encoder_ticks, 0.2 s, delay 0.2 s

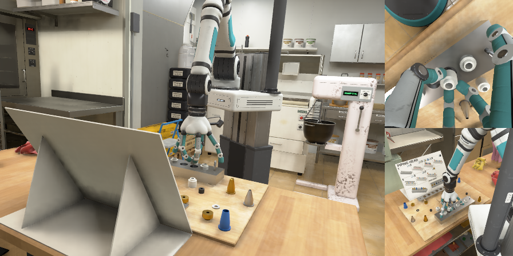R joints -43 33 123 0 24 8, 374 292 79, 0 0 -100, 82 57 0, 23, tips 0 -20 146, 89 -29 145, 11 16 146, -11 15 146, -96 -32 142. Torso joints 821. Base. Camera 830 1071 361, -48 -85 -19, -87 48 6
1561,2422,3445,2050,2324,2140,23,0,-20,146,89,-29,145,11,16,146,-11,15,146,-96,-32,142,821,0,0,2048

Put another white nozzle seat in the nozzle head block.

1561,2443,3436,2054,2318,2136,8,0,-9,141,89,-29,145,6,9,142,-6,7,142,-96,-31,142,821,0,0,2048
